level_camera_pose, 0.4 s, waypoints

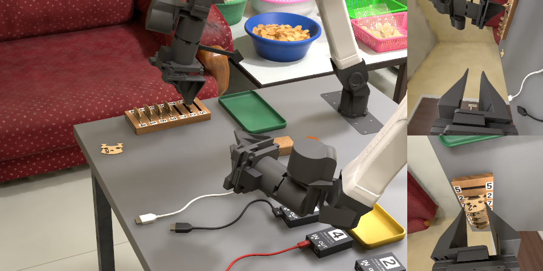R -22 741 1350, -27 96 -2, 44 10 -89, 44. L 78 657 1029, -71 -9 70, -20 98 -8, 28. Camera 797, 1 53 85, 100 -2 0
R494685588473596498544510411044 L520664507429491570480598492028

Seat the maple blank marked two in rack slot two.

R494685587472596497542509410039
